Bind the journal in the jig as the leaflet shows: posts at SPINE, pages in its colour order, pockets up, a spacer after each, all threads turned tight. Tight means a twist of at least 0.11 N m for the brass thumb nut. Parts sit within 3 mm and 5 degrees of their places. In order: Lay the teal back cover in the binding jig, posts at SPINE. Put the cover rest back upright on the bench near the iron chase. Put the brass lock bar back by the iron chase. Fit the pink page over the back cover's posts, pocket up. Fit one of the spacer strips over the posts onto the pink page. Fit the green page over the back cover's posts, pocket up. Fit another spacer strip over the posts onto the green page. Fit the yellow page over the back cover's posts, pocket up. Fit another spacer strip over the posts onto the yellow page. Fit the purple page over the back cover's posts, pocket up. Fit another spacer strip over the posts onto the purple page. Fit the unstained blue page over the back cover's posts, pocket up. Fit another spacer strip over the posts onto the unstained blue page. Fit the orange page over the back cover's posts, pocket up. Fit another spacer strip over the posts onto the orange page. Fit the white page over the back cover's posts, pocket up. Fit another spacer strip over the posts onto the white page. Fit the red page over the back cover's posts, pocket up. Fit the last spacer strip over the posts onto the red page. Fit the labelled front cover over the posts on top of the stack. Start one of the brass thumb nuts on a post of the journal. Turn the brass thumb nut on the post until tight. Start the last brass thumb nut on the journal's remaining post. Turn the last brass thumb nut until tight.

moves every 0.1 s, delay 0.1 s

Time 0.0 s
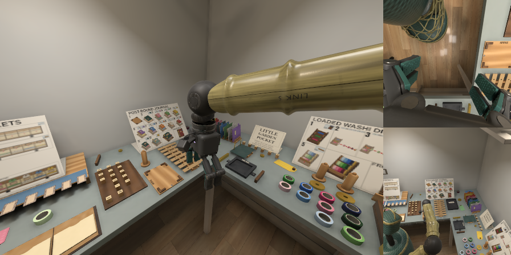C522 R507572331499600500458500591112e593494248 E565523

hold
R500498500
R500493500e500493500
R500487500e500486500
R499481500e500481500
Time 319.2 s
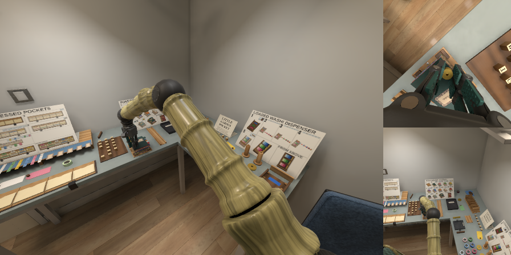C530 R396639432500600500416500554020e478531360 E471530

R501502499500556500500
R501502499500556500500e484496486
R501502499500555500500
R501502499500555500500
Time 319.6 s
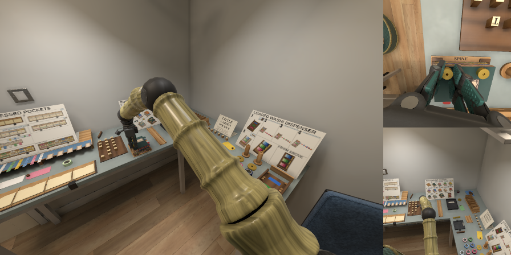C530 R396639432499600500483500599020e471529353 E471530

R501502499499543500500
R501502499500521499500
hold
hold
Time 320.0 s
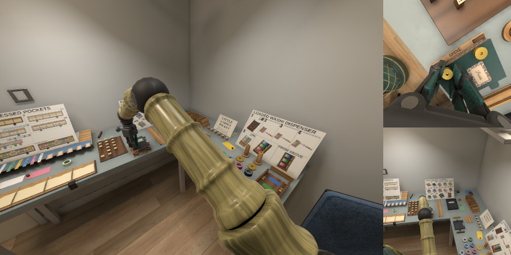C530 R396639432500600501523500597020e467528350 E471530

R501502499500499500511
hold
hold
hold
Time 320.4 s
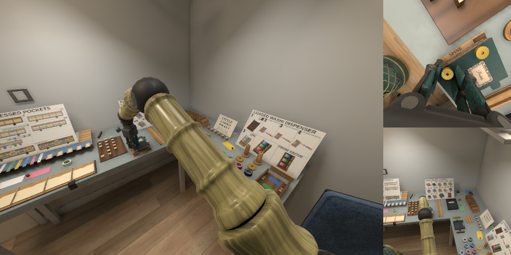C530 R396639432500600500522500597031e467528350 E471530

R499499500500496500500
R500500500500477500500e509501509
R500500500500455499500
R501499500500445499500
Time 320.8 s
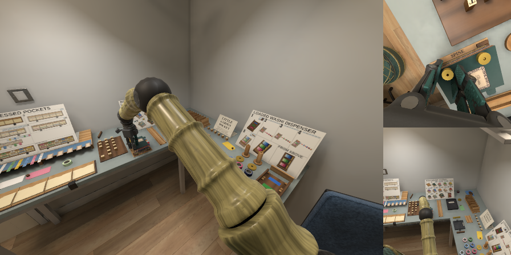C530 R396640432500600500488500599031e470529353 E471530

R500499499500443500500
R500500499500443500500e519504517
R500500500500443500500
R500500501500444500500
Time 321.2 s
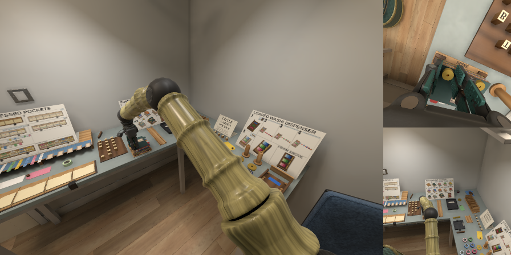C530 R396640432500600500418500557031e478530359 E471530

R499500500500443500500
R499499499500443499500e516510514
R500499499501443499500
R501500500500444500500
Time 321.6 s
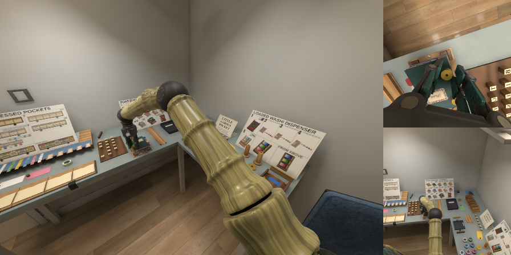C530 R396639432501600500403501475031e484534365 E471530

R500499500500444500500
R499500500500443500500
R500500500500443500500e513512512
R500500500500445500500
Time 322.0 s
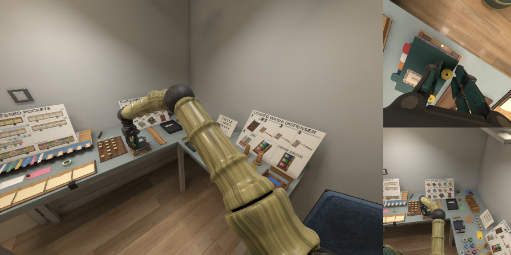C530 R396639432500600500454500411031e490538370 E471530

R500500500501446500500
R500500499501446500500e510510509
R500500499501446499500
R500500501500446500500
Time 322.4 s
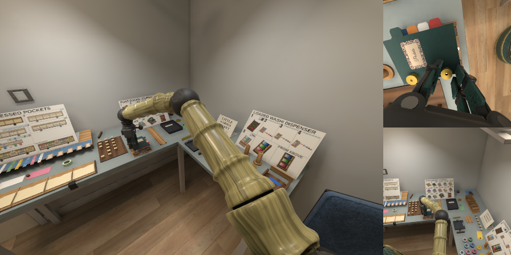C530 R396639432500600500533500406031e494542373 E471530

R500500500500446500500e509512508
R500500500501446500500
R500499500501446500500
R500499499500446499500e507512506
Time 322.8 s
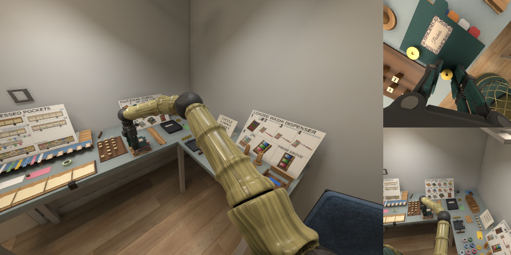C530 R396639432500600500591500459031e497546376 E471530

R500500499500446499500
R500501500500447500500
R500500500501447500500e506510505
R500500499501456500500
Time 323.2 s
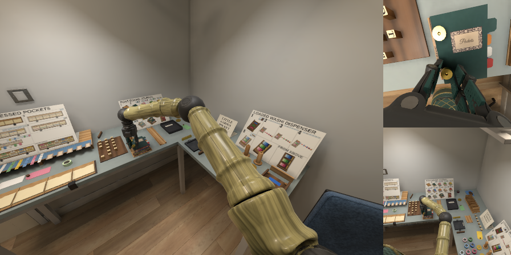C530 R396639432500600500593500537031e500551378 E471530

R500500500500477500500
R500499500500494500500
hold
hold
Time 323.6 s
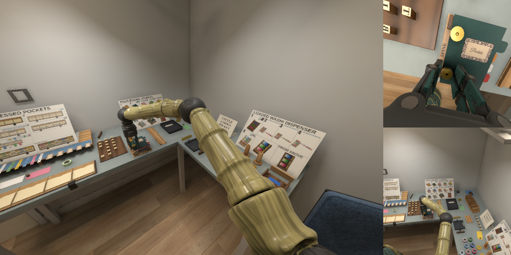C530 R396639432500600500583500555031e501552379 E471530

R500500500500500500485
hold
R500499500
hold
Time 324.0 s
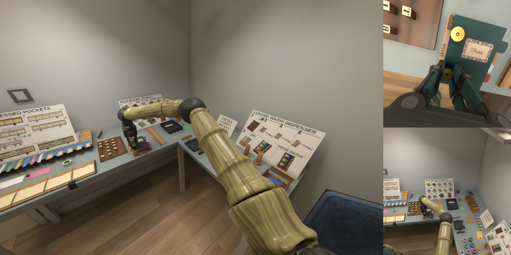C530 R396639432500600500583500555020e501552379 E471530

R500499500500510500500
R500499500500530500500
R500499500500546500500e496493497
R500499500500552500500
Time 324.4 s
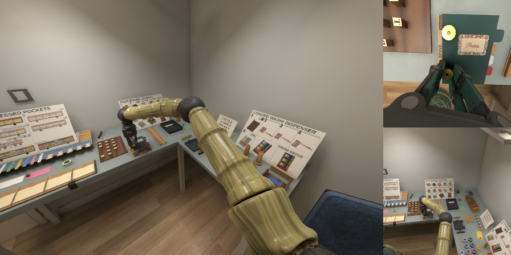C530 R396639432500600500598500519020e499550378 E471530

R500499499499552501500
R500499499499553501500
R500499499500554500500e494491495
R500499499500554500500
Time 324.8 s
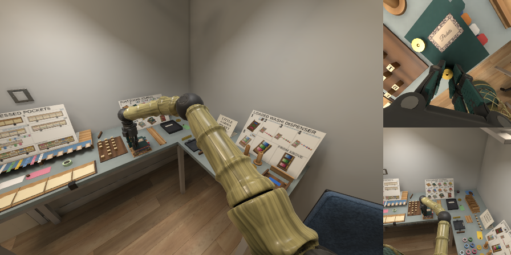C530 R396640432500600500582500443020e497546376 E471530

R500499499500554500500
R500499499500554500500
R500500499500554500500e492491493
R500500499499554500500
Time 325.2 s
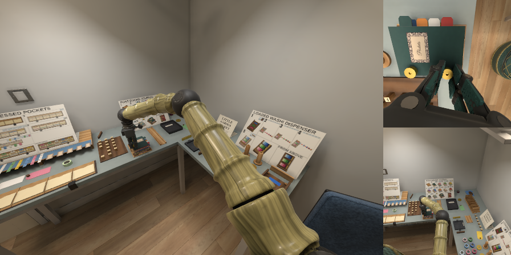C530 R396640432500600500516500401020e493542373 E471530

R500500499499555501500
R500500499500554500500
R500500499500554500500e490491491
R500500499499555500500
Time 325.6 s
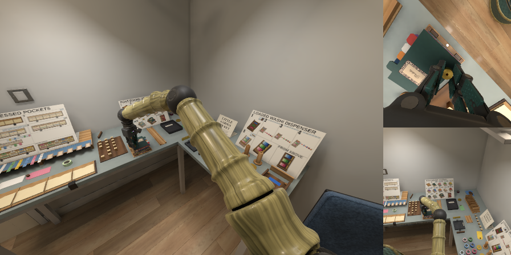C530 R396639432500600500439500421020e489537369 E471530

R500500499499556500500
R500500499500557500500
R500500499500557500500e487491489
R500500499499557500500
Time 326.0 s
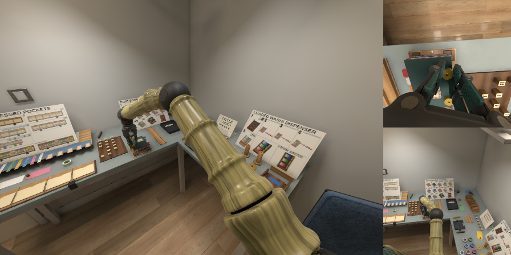C530 R396639432500600500400500494020e483533364 E471530

R500500499499556500500
R500500499500557500500
R500500499500558500500e485493486
R500500499500557500500
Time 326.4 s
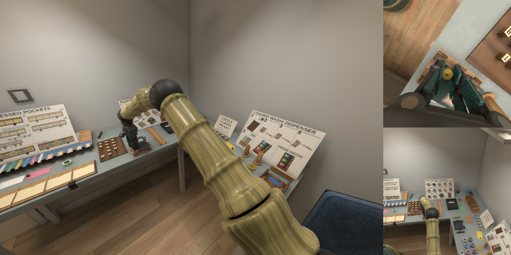C530 R396639432500600500430500571020e477530358 E471530

R501500499500557500500
R501500499500557500500
R500500499500557500500e484498486
R500500499500544500500
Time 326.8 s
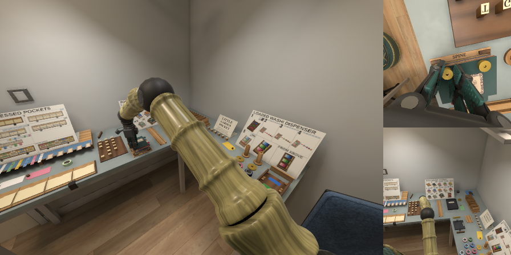C530 R396639432500600500508500600020e469529352 E471530

R501500499500521500500
hold
hold
R501500499500500500511
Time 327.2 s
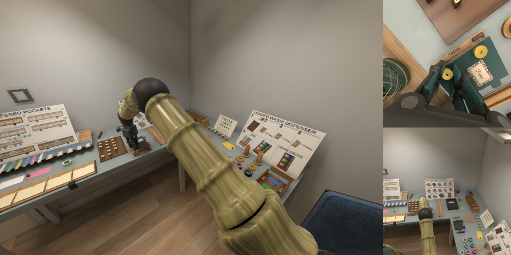C530 R396639432500600500527500596020e468529350 E471530

hold
hold
hold
R500500500500495500500
